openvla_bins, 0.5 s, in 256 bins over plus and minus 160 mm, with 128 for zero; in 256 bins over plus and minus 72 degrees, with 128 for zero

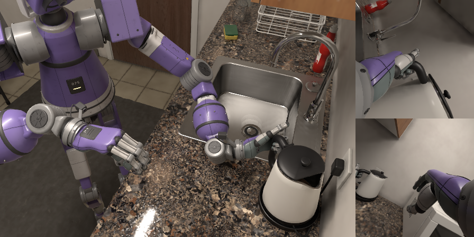R -96 101 699, 63 70 35, 67 -26 -70, 52, tips 15 13 124, 21 80 126, 4 80 126, -12 80 122. L 324 94 888, 67 30 -68, -70 54 -46, 0, tips 62 -96 79, 22 -42 73, 5 -43 67, -12 -49 72. Camera 1805, -1 -68 -73

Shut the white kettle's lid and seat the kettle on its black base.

128 128 128 128 128 128 138 128 128 128 128 128 128 128 128 128 128 128 128 128 131 131 128 128 128 0 129 129 128 128 128 128 128 128 128 128 128 128
